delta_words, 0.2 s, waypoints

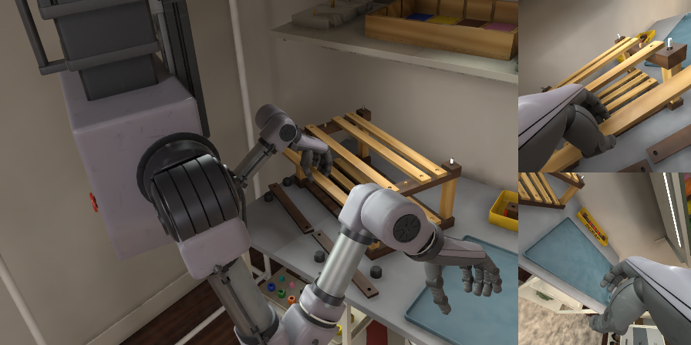R 271 649 575, 21 93 -31, 83 0 56, 52, tips 15 13 125, 24 80 126, 5 80 126, -14 80 122, -35 81 110. L 86 748 1132, 6 100 -7, -91 2 -42, 25, tips 15 -26 124, 22 -66 125, 5 -66 125, -12 -66 122, -31 -62 110. Base. Camera 924, -6 54 84, 99 11 0

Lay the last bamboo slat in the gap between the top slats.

R right 0 open 1t500500500i500500500m500500500r500500500l500500500 L left 2 up 54 away 7 tipaway 0 close 14t503477492i499515495m500504498r500504499l500500500 B500500500
